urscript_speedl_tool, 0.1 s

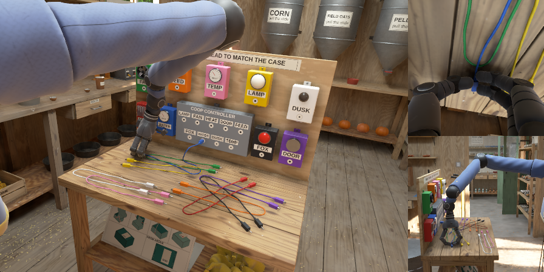R -243 536 1078, -27 96 5, -17 0 -99, 4, tips 0 -16 159, 15 9 159, -15 12 160. Base. Camera 542, 3 37 93, 100 -8 0

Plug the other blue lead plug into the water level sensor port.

speedl(in_tool([0.000, 0.000, 0.000, 0.00, 0.00, 0.00]), a=5)
rq_move(229)
set_thumb([0.000, -0.055, 0.023])
set_index([0.000, 0.057, 0.019])
set_middle([0.000, 0.056, 0.018])
set_base([0.000, 0.000, 0.00])
